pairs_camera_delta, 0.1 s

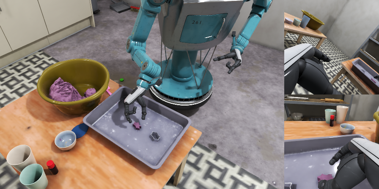R -24 104 920, 18 97 18, -95 21 -22, 27, tips 15 18 124, 15 76 125, 6 44 74. L 416 -150 1101, -89 44 -10, -39 -64 66, 72, tips 15 12 123, 15 -106 124, 6 -44 74. Camera 769, 0 -72 -70

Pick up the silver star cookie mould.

R: position x=+0 y=-1 z=-1 rotation rx=+0.1 ry=+0.0 rz=+0.0 grip=+1 thumb thumb_x=-1 thumb_y=+0 thumb_z=+1 index index_x=+0 index_y=+0 index_z=+0 middle middle_x=+0 middle_y=+0 middle_z=+0 | L: position x=+0 y=+0 z=+0 grip=-1 thumb thumb_x=+0 thumb_y=+0 thumb_z=+0 index index_x=+0 index_y=+0 index_z=+0 middle middle_x=+0 middle_y=+0 middle_z=-1
